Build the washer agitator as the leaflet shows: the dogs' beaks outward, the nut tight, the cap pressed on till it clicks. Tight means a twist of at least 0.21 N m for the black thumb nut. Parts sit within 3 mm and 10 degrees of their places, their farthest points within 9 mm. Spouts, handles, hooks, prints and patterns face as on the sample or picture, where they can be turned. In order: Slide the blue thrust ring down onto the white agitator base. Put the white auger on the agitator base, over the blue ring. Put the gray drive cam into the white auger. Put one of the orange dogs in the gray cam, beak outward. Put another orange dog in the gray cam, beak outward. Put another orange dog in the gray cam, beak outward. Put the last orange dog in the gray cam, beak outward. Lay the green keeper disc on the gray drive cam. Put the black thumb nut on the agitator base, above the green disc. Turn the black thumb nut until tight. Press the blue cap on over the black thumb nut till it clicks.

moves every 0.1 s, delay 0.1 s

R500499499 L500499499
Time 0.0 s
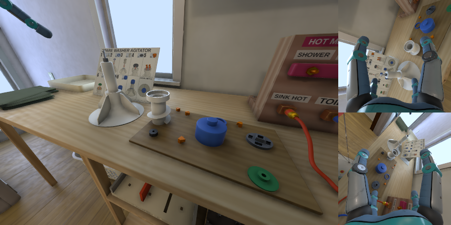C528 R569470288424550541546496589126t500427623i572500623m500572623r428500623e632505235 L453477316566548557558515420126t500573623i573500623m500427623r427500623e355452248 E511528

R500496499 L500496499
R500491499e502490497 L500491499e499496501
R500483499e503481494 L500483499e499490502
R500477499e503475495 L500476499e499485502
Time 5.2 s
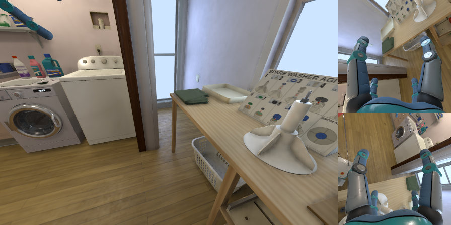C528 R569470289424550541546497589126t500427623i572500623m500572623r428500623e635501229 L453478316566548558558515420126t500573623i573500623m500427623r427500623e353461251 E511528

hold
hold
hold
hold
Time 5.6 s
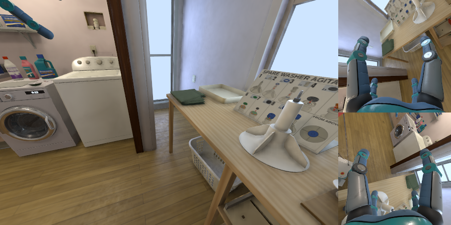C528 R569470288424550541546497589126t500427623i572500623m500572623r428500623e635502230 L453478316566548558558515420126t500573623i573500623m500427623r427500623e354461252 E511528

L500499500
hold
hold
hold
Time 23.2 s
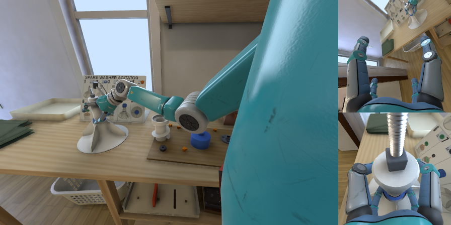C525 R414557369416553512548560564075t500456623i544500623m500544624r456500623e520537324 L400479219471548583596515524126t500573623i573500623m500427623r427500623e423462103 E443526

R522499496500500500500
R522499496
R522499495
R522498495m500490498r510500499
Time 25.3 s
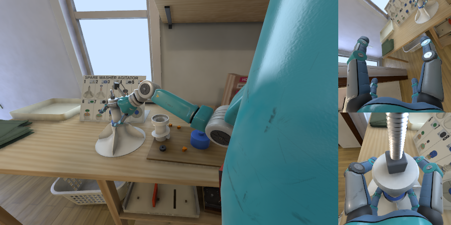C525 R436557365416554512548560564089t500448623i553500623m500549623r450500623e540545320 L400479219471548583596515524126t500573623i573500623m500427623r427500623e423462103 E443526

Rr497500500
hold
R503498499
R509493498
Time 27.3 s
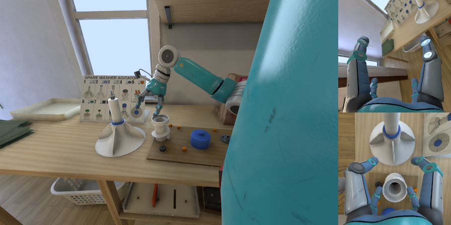C525 R478549365462592503568526569092t500447623i553500623m500552623r447500623e560530338 L400479219471548583596515524126t500573623i573500623m500427623r427500623e423462103 E443526

R517510501500498482500e499483515
R515512501499498482500e498479517
R513513501498498482500e496478517
R510513501498499484500e492481514
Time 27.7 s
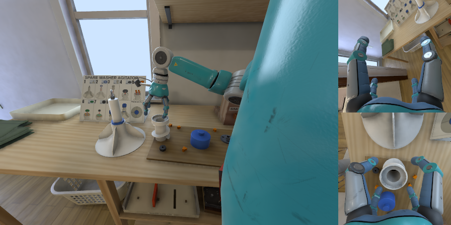C525 R485555366488599501570508571092t500447623i553500623m500552623r447500623e559521345 L400479219471548583596515524126t500573623i573500623m500427623r427500623e423462103 E443526

R507511500499499487500e491486510
R504505500500500493500e494493505
R501501500500500498500e498498502
hold
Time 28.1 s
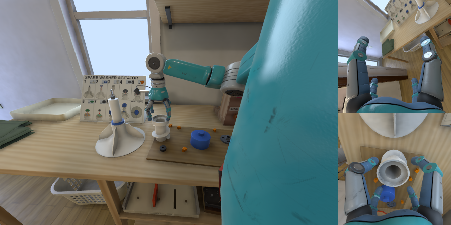C525 R487558366500600500571500571092t500447623i553500623m500552623r447500623e557518348 L400479219471548583596515524126t500573623i573500623m500427623r427500623e423462103 E443526

hold
hold
hold
R500499499
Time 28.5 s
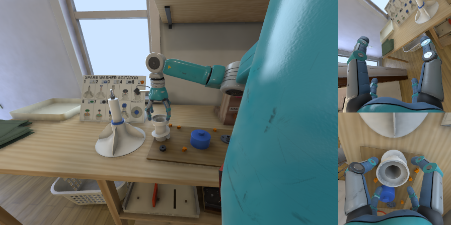C525 R487558366500600500570500571092t500447623i553500623m500552623r447500623e557517348 L400479219471548583596515524126t500573623i573500623m500427623r427500623e423462103 E443526

hold
R500500499
hold
hold
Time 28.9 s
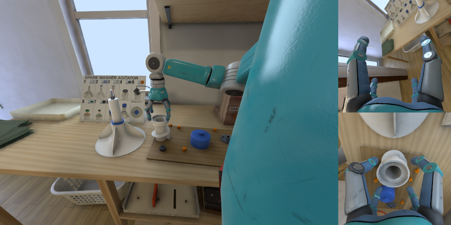C525 R487558366500600500570500571092t500447623i553500623m500552623r447500623e557518348 L400479219471548583596515524126t500573623i573500623m500427623r427500623e423462103 E443526

R503504499e504497501
R505510497e508494502
R505513498e506497501
R502512499
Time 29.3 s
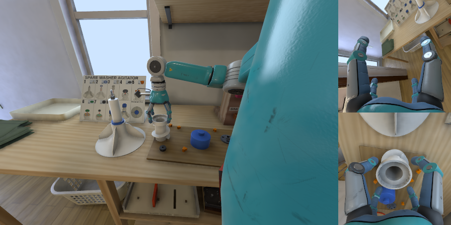C525 R488562365500600500570500571092t500447623i553500623m500552623r447500623e559516348 L400479219471548583596515524126t500573623i573500623m500427623r427500623e423462103 E443526

R501506499
hold
hold
R500499500t500505500i496500500m500497500r504500500
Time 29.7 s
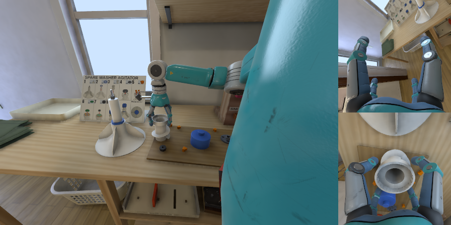C525 R489564365500600500570500571092t500447623i553500623m500552623r447500623e559517348 L400479219471548583596515524126t500573623i573500623m500427623r427500623e423462103 E443526

Rt500512500i488500500m500489500r511500500
R500499500m500489500r511500500
Rt500501500i497500500m500497500r503500500
Rt500504500i491500499m500491499r509500499
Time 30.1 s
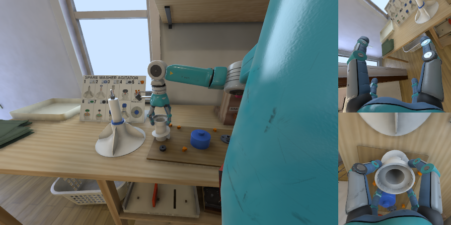C525 R489564365500600500570500571076t500456623i545500623m500546624r455500623e559517348 L400479219471548583596515524126t500573623i573500623m500427623r427500623e423462103 E443526

Rt500512498i481500497m500480497r519500497
R501498500t500516497i476500495m500476495r524500495
R501493500
R500488500
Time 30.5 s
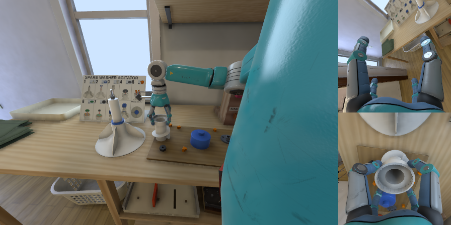C525 R489563365500600500570500571073t500457623i543500623m500544623r457500623e559517348 L400479219471548583596515524126t500573623i573500623m500427623r427500623e423462102 E443526

R500485500
R500486499
R500490499
hold
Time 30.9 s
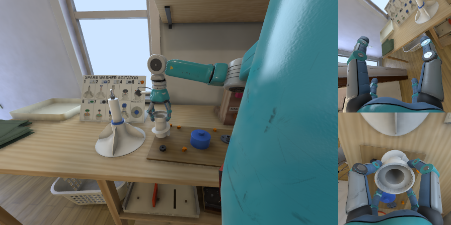C525 R489559365500600500570500571073t500457623i543500623m500544623r457500623e559515349 L400479219471548583596515524126t500573623i573500623m500427623r427500623e423462103 E443526

hold
hold
R500490500502499502500
R500478500505497504500
R499463500508496507500
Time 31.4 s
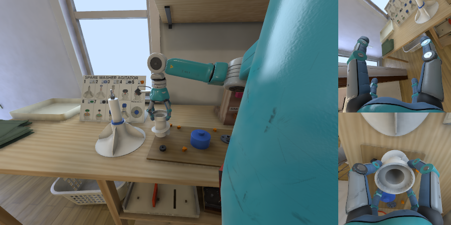C525 R489556365498600502570500572073t500457623i543500623m500544623r457500623e561513350 L400479219471548583596515524126t500573623i573500623m500427623r427500623e423462102 E443526

R496452499510494510500e514474509
R492446499510492510500e510471510
R489446499509490509500
R483447498507489508500
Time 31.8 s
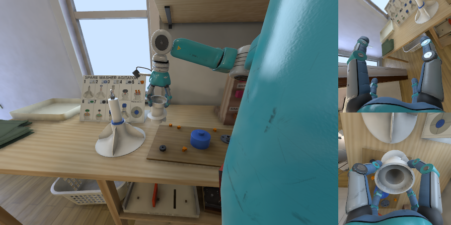C525 R486536365484598515562498578073t500457623i543500623m500544623r457500623e564502354 L400479219471548583596515524126t500573623i573500623m500427623r427500623e423462103 E443526

R478449496505487506500e485474511
R473451495502486503500e476472512
R469454495500486500500e467470511
R463459494499486497500e457468509
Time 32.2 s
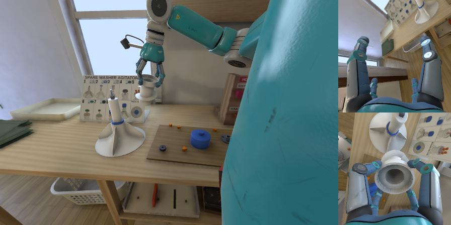C525 R476515364474595517546497589073t500457623i543500623m500544623r457500623e554490358 L400479219471548583596515524126t500573623i573500623m500427623r427500623e423461103 E443526

R457464494497487495500e450464506
R452470496496490492500e442463501
R450475499495493489500e437462495
R452484502495495488500e436465487 Le500501500
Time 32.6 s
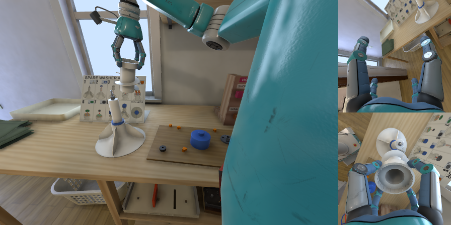C525 R457502362482598508531498595073t500457623i543500623m500544623r457500623e530475359 L400479219471548583596515524126t500573623i573500623m500427623r427500623e423462102 E443526

R454490504495496488500e437468480
R465497505496498490500e450475479
R478503504498499493500e466488483
R490504503499500497500e481496491
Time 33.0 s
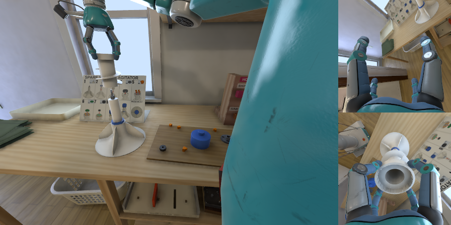C525 R440499364499600501526500597073t500457623i543500623m500544623r457500623e509465351 L400479219471548583596515525126t500573623i573500623m500427623r427500623e424461103 E443526

Re495500497
hold
hold
hold
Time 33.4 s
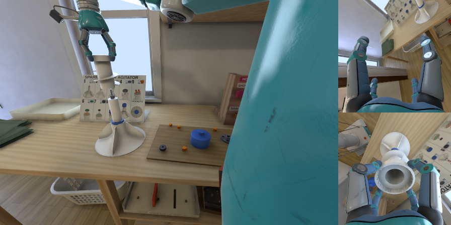C525 R439500364500600500526500597073t500457623i543500623m500544623r457500623e507464350 L400478219471548583596515524126t500573623i573500623m500427623r427500623e423461103 E443526

hold
R503503501
R504508502501500500500
R504514503
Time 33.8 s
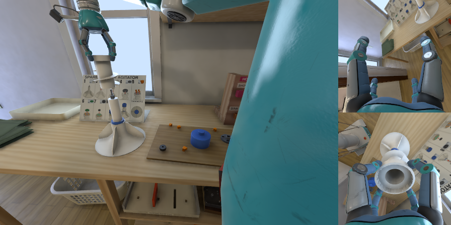C525 R439501365500600500526500597073t500457623i543500623m500544623r457500623e508465350 L400478219471548583596515524126t500573623i573500623m500427623r427500623e423461103 E443526

R504517502
R502515501
R501511500
R501508499
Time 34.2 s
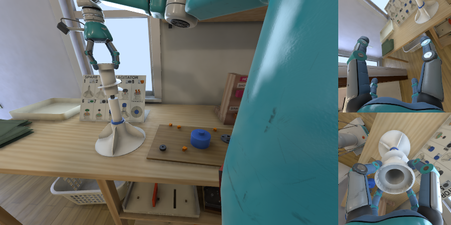C525 R440508366500600501526499597073t500457623i543500623m500544623r457500623e510469351 L400478219471548583596515524126t500573623i573500623m500427623r427500623e423461102 E443526

R501508499
R501508500
R501509499
R501510499
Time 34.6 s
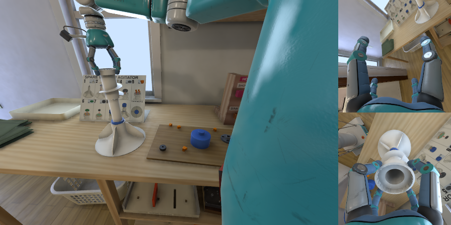C525 R440513365500600501526499597073t500457623i543500623m500544623r457500623e510471352 L400478219471548583596515524126t500573623i573500623m500427623r427500623e423461103 E443526

R501513500
R501520500
R500527500
R500531500
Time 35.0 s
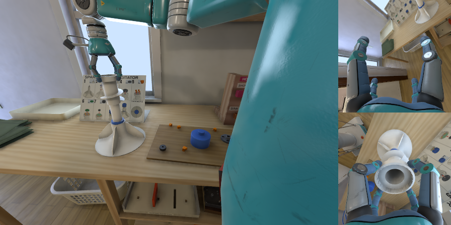C525 R440520365500600501526499597073t500457623i543500623m500544623r457500623e511475352 L400478219471548583596515524126t500573623i573500623m500427623r427500623e423461103 E443526

R501531500
R501527499
R501523500
R501516500
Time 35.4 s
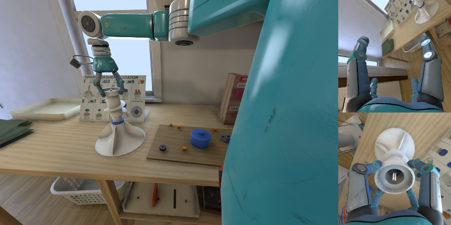C525 R440534365500600501526499597073t500457623i543500623m500544623r457500623e511481352 L400478219471548583596515524126t500573623i573500623m500427623r427500623e423461103 E443526

R500510500
hold
R501500500
hold
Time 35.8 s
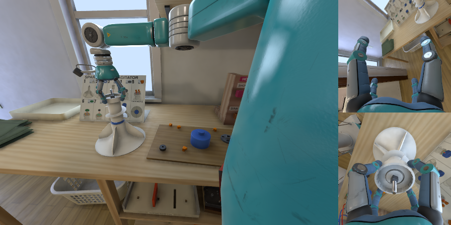C525 R440538365500600501526499597073t500457623i543500623m500544623r457500623e511483352 L400478219471548583596515524126t500573623i573500623m500427623r427500623e423461103 E443526

hold
Rt500510498i483500497m500483497r517500497
Rt500503500i494500500m500494500r506500500
Rt500499500i501500500m500501500r499500500
Rt500498500i502500500m500502500r498500500
Rt500497500i503500500m500503500r497500500
Rt500496500i504500500m500504500r496500500
R500499499t500496500i504500500m500504500r496500500
hold
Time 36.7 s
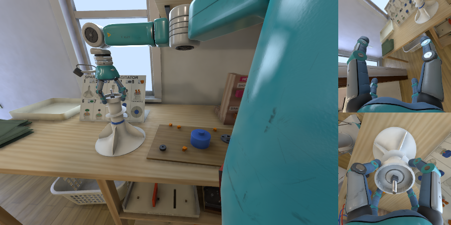C525 R440538365500600501526499597082t500452623i548500623m500548623r453500623e511483352 L400478219471548583596515524126t500573623i573500623m500427623r427500623e423461103 E443526

R501497499
R501489500
R503481501501501500500t500505500i496500500m500496500r504500500
R518476503506503503500t500513500i488500500m500488500r512500500
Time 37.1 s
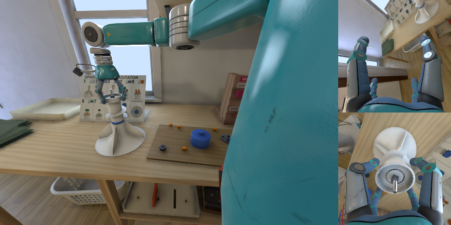C525 R440535365500600501526499597086t500451623i549500623m500550623r451500623e512481352 L400478219471548583596515524126t500573623i573500623m500427623r427500623e423461102 E443526

R535477506511505506500
R549485506514507508500t500512500i488500500m500488500r512500500
R554494504514507508500t500512500i488500500m500488500r512500500
R555502501513505508500t500512500i488500500m500487500r512500500
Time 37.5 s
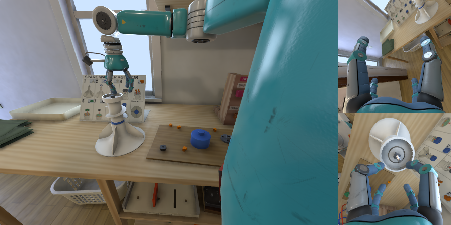C525 R455528368492598518535486593059t500465623i537500623m500537624r463500623e535476359 L400478219471548583596515524126t500573623i573500623m500427623r427500623e423461103 E443526

R555507499512504507500t500512500i487500500m500487500r513500500
R555511498510503506500t500502500i497500499m500497499r503500499
R554513497508501505500t500507497i489500496m500489496r512500496
R553515496507500503500t500501500i496500500m500497500r503500500
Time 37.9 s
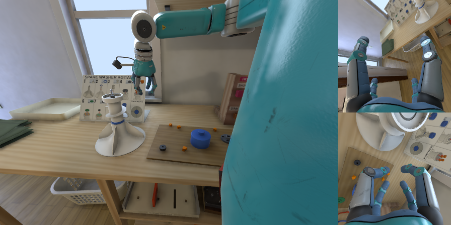C525 R479532368484593534542475587037t500476623i526500623m500526623r474500623e561471358 L400478219471548583596515524126t500573623i573500623m500427623r427500623e423461103 E443526

R552517496505499502500t500507498i490500497m500490497r510500497
R552518497503498501500t500511496i485500494m500484494r515500494
R552518497501498500500t500500501i499500500m500499500r501500500
R552519496499498498500t500503499i494500498m500494498r506500498
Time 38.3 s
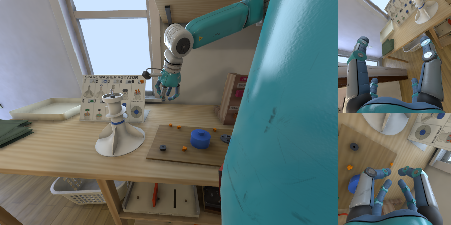C525 R502540367481590540541470586015t500485620i513500619m500513619r487500619e579461351 L400478219471548583596515524126t500573623i573500623m500427623r427500623e423461103 E443526

R551520496498497497500t500494503i508500504m500508504r492500504
R552521496496497496500i506500503
R551521496494497496500r493500503
R550521496493497496500
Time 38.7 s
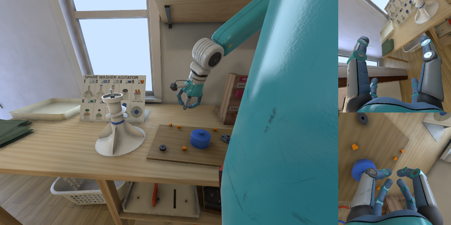C525 R524549365483592535537473589025t500480623i519500622m500518622r482500622e587451343 L400478219471548583596515524126t500573623i573500623m500427623r427500623e423461103 E443526

R550522496492498495500
R550524496490499495500
R549525496490500495500
R549526496489501495500
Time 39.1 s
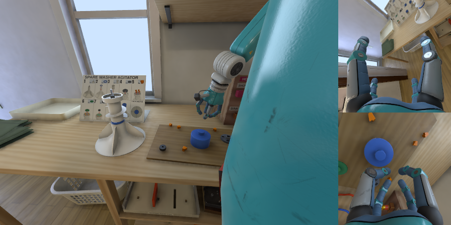C525 R545560363488597523533482593027t500479623i520500623m500520623r479500623e589447340 L400478219471548583596515524126t500573623i573500623m500427623r427500623e423461103 E443526

R547527496488502495500
R544530496488503494500
R538531496489503494500
R525526497492502496500
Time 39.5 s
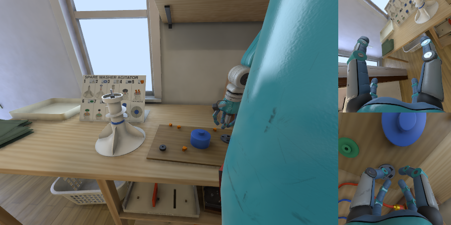C525 R565572361497600507535495593027t500479623i520500623m500520623r479500623e589453343 L400478219471548583596515524126t500573623i573500623m500427623r427500623e423461103 E443526

R513519499495502497500
R505510499497501498500
hold
R500499500
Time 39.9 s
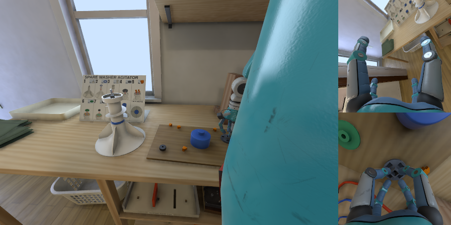C525 R570580360500600500537500593027t500479623i520500623m500520623r479500623e589458345 L400478219471548583596515524126t500573623i573500623m500427623r427500623e423461103 E443526

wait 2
R500499500
R501503501
R502509502500502501500
R503513502
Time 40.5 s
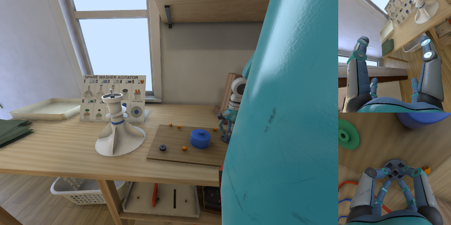C525 R570581361500600500537500593027t500479623i520500623m500520623r479500623e589460345 L400478219471548583596515524126t500573623i573500623m500427623r427500623e423461103 E443526

R502513501
R501509500
hold
hold
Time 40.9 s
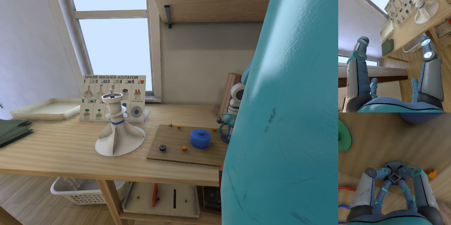C525 R571586361500600500539500592027t500479623i520500623m500520623r479500623e589464346 L400478219471548583596515524126t500573623i573500623m500427623r427500623e423461103 E443526

R500499500t500504500i497500500m500497500r504500500
Rt500509500i492500500m500492500r508500500
Rt500504499i494500498m500494498r506500498
Rt500509496i486500494m500486494r514500494
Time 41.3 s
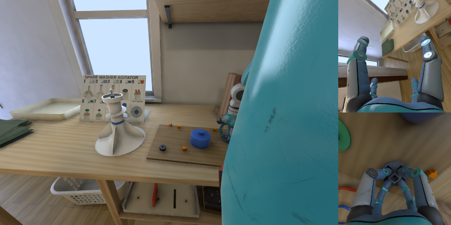C525 R571586361500600500539500592020t500484623i518500623m500517623r483500623e589464346 L400478219471548583596515524126t500573623i573500623m500427623r427500623e423461103 E443526

Rt500512493i480500489m500481489r520500489
Rt500512493
R500499500
R500494500
R500489500
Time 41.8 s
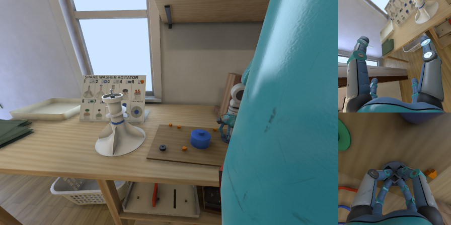C525 R571585361500600500539500592019t500484623i518500623m500517623r483500623e589463346 L400478219471548583596515524126t500573623i573500623m500427623r427500623e423461103 E443526

R500486500
R500487499
R500491500
hold
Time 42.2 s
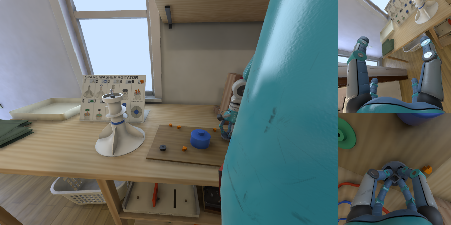C525 R571581361500600500539500592019t500484623i518500623m500517623r483500623e589459345 L400478219471548583596515524126t500573623i573500623m500427623r427500623e423461103 E443526

hold
hold
R495492500502500500500
R487484501504499501500
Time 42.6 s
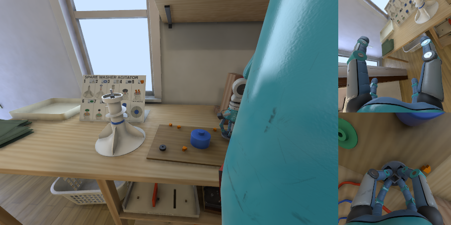C525 R570580361500600500539500592019t500484623i518500623m500517623r483500623e589458345 L400478219471548583596515524126t500573623i573500623m500427623r427500623e423461103 E443526

R474477503507498502500
R464473505509497503500
R457471507510497504500
R454471507510497504500
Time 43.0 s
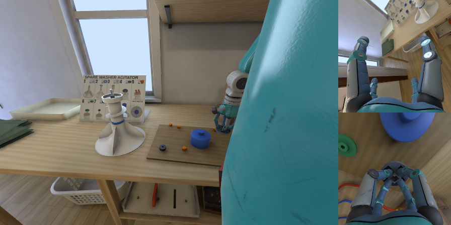C525 R558570363496599511536491593019t500484623i518500623m500517623r483500623e588452343 L400478219471548583596515524126t500573623i573500623m500427623r427500623e423461103 E443526

R453471508510496504500
R453472508509496504500
R453472508508496504500
R453473507508496503500
